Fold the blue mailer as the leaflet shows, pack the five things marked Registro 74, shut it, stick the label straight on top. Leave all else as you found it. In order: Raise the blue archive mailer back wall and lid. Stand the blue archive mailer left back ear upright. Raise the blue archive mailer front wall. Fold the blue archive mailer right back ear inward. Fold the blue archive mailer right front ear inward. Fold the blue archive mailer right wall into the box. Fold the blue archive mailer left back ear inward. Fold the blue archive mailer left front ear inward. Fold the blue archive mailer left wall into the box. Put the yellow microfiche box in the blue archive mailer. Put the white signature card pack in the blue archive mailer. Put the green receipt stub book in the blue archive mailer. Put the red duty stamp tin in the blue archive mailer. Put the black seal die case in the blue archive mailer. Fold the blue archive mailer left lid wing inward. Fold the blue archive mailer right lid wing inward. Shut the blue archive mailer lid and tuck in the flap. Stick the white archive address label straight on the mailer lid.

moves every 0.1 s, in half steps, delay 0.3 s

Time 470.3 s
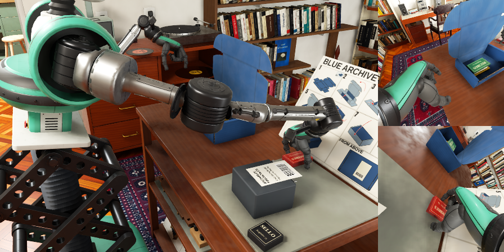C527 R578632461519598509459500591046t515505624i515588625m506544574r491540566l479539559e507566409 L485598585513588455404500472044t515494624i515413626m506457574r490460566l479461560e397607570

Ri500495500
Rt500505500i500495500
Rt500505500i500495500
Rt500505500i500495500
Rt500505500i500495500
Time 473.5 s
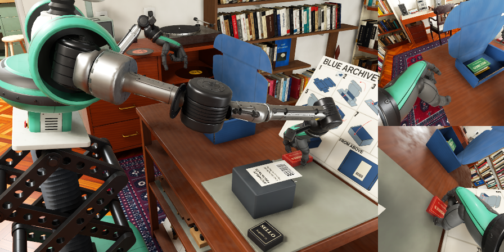C527 R578632461519598509459500591026t515520624i514579625m506544568r490540561l479540555e507566409 L485598585513588455404500472044t515494624i515413626m506457574r490460566l479461560e397607570

R496394504500502500500
R485384510500510500500m500501498r500501499l500501499
R469402518500520500500e482458437
R453432528500532500500e474464430
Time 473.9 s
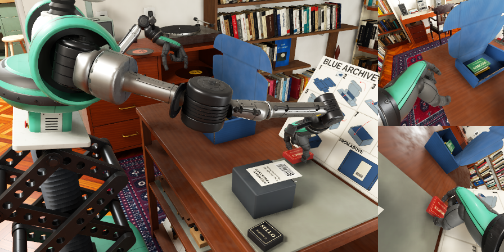C527 R578627461519598508459500591026t515520624i514579625m506544565r490541557l478541552e507564407 L485598585513588455404500472044t515494624i515413626m506457574r490460566l479461560e397607570

R443462533500538500500t502525493r499501499
R439482535500540500500
R439492535501540502500
R440498537501542502500
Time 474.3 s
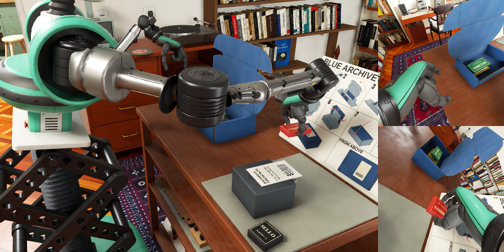C527 R573607464521598505472501596027t515520624i514579625m506545563r490542556l478542551e504555395 L485598585513588455404500472044t515494624i515413626m506457574r490460566l479461560e397607570

R441498538503542501500
R442498540502540499500
R444498541502540499500
R449498546500540500500
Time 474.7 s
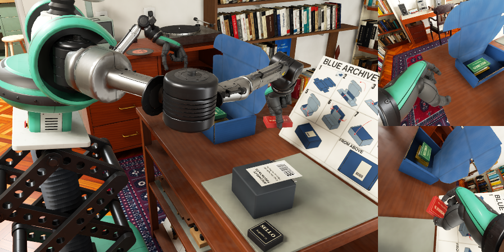C527 R561605471521598499500501600027t515520624i514579625m506545563r490543556l478542551e498553385 L485598585513588455404500472044t515494624i515413626m506457574r490460566l479461560e397607570

R454498547501542502500
R459500552500542500500t501524493i504473494e522496531
R462500554500542500500e528496542
R464498558500542500500
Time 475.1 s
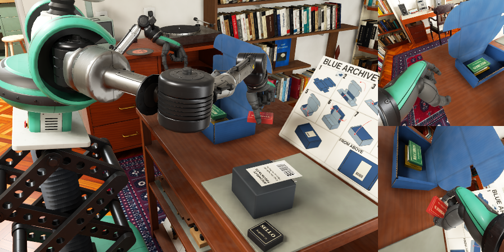C527 R550605479520598494528500596027t515520624i514579625m506545563r490543556l478542551e497552383 L485598585513588455404500472044t515494624i515413626m506457574r490460566l479461560e397607570

R468498561500542500500
R469498563500542500500
R472500565500540500500
R472502565500540500500
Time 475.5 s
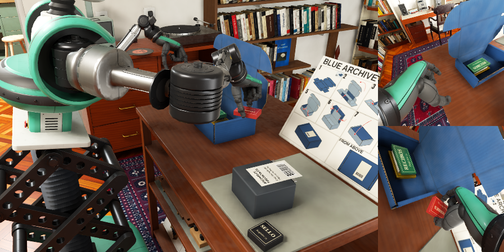C527 R542605490517598489554500584027t513520624i516579625m506545563r490543556l478542551e502551392 L485598585513588455404500472044t515494624i515413626m506457574r490460566l479461560e397607570

R474510564499542498500e524506598
R471522563499542498500e518510603
R475548557499536498500e509524594
R481580543500528500500t503524494e501538573
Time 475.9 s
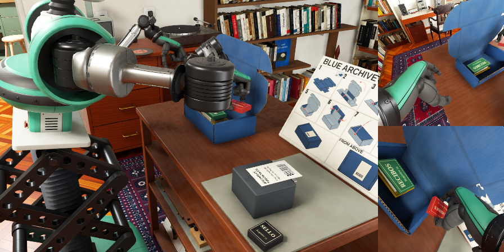C527 R536605503513598484576500565027t513520624i516579625m506545563r490543556l478542551e509553408 L485598585513588455404500472044t515494624i515413626m506457574r490460566l479461560e397607570

R487598524500516500500e495544547
R494594510e493542526
R498578501502502499500e492536511
R501560497e494528505
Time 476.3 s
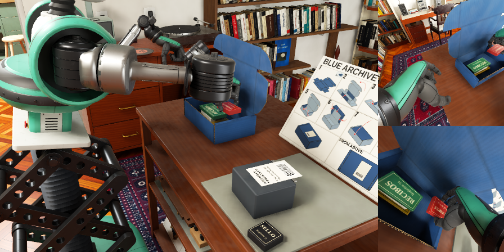C527 R531615514509598481590500544027t513520624i516579625m506545563r490543556l478542551e511558426 L485598585513588455404500472044t515494624i515413626m506457574r490460566l479461560e397608570

R499538498t502513498i501486498e496516504
R497518499t500501500i500499500
Rt500499500i500501500
R500502500t500499500i501502500
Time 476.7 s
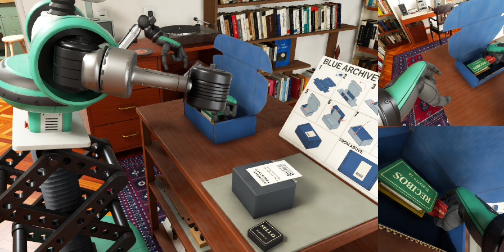C527 R530631515508598481591500540027t513520624i516579625m506545563r490543556l478542551e509565430 L485598585513588455404500472044t515494624i515413626m506457574r490460566l479461560e397608570

Rt500499499i501503500
Rt500499499i501504500
Rt501489500i500511501m500499504r500500503l501498502
Rt501487500i499513500m500498507r500499504l501498503
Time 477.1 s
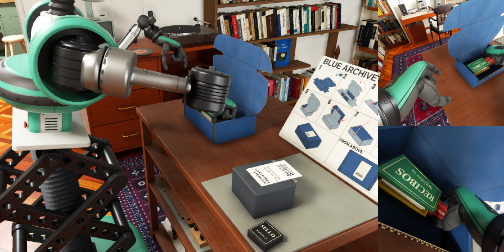C527 R530633515509598481591500541030t513517624i516580625m506545563r490543556l478542551e509566430 L485598585513588455404500472044t515494624i515413626m506457574r490460566l479461560e397608570

Rt501491501i499514500m500498508r500498507l501498506
R500502500498500501500t501498500i500509499m500500506
Ri500505499m500501504r500500504
Ri500497500m500501503r500500504l500500503
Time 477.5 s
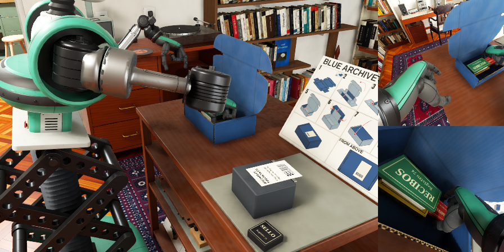C527 R530633515509598482591500541042t514509624i516587626m506544567r490542558l479540553e509566430 L485598585513588455404500472044t515494624i515413626m506457574r490460566l479461560e397608570

Ri500494500
Ri500492501
Rt500503501i500496501
R500492500t501511500i501489501m500500498r500500498l501500499
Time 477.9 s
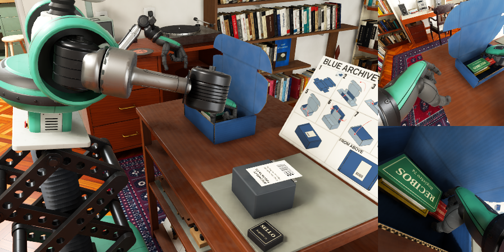C527 R530634515508598481591500541049t514506624i515595625m506544573r490541564l479539558e509566431 L485598585513588455404500472044t515494624i515413626m506457574r490460566l479461560e397608570

R500454500t501516499i501484500m500500497r500500497l501500497
R502412499t501517498i501483499m500500497
R501392493t500492500i500505499m500500502r500500501l500500501
R500430491i499511500l500500502e506466486
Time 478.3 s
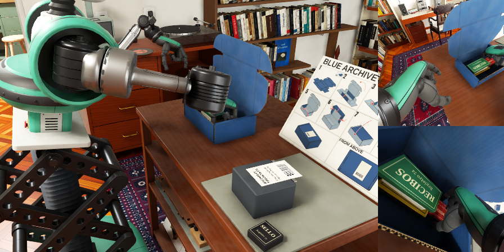C527 R530633515508598481591500541042t515509625i515588626m506544574r490541566l479539559e509566431 L485598585513588455404500472044t515494624i515413626m506457574r490460566l479461560e397608570

hold
Rl500500501
R500498500
R500480496
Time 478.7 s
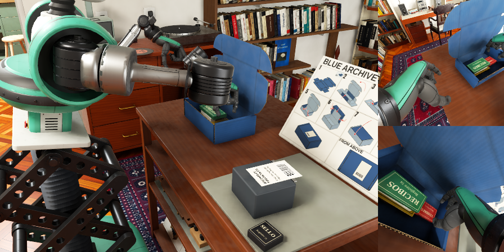C527 R530616514509598481591500541035t516513624i515583625m506544573r490541565l479539559e511559428 L485598585513588455404500472044t515494624i515413626m506457574r490460566l479461560e397608570

R500458491 L498498501
R503448461503498501500
R504448427504498503500
R507464398504498503500e487478388
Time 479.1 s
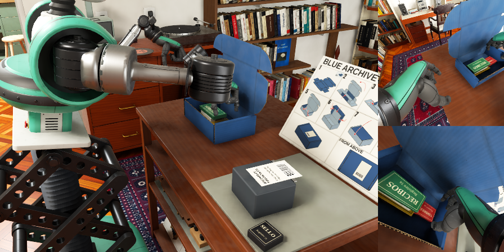C527 R530615514508598481591500541043t515507624i515587625m506544574r490541566l478539559e511558427 L485598585513588455404500472044t515494624i515413626m506457574r490460566l479461560e397608570

R508480386504496503500e474484377
R508496382504496503500e460490370 L500500500
R508500382504496504500e447494375
R506500383504496504500e434490381
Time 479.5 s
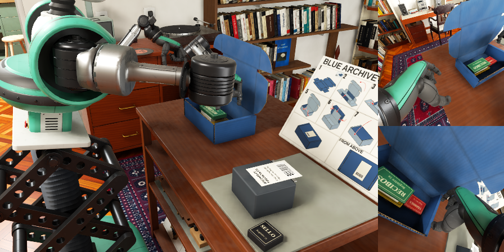C527 R531606502508598483591500542043t515507624i515587625m506544574r490541566l478539559e510554413 L485598585513588455404500472044t515494624i515413626m506457574r490460566l479461560e397607570

R506500383504496504500
R508498382504498503500
R508498382504498503500
R506498383504496503500
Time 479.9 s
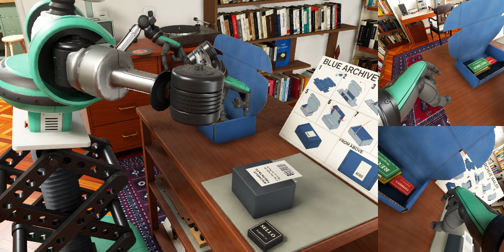C527 R533605478506599487589500545043t515507624i515587625m506544574r490541566l478539559e500552387 L485598585513588455404500472044t515494624i515413626m506457574r490460566l479461560e397607570

R506500383504496504500
R508500382506496504500
R508498382e394488452
R508498382504498503500
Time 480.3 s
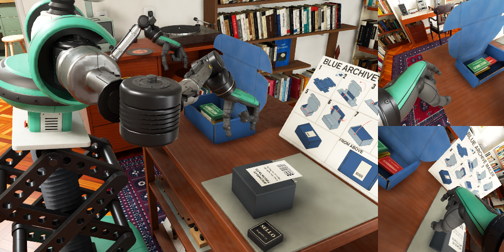C527 R534605454505599490588500547043t515507624i515587625m506544574r490541566l478539559e480549367 L485598585513588455404500472044t515494624i515413626m506457574r490460566l479461560e397607570

R507500385504496504500
R508500382506496504500
R508498382505496502500e430494490
R508498382504496503500e440502492
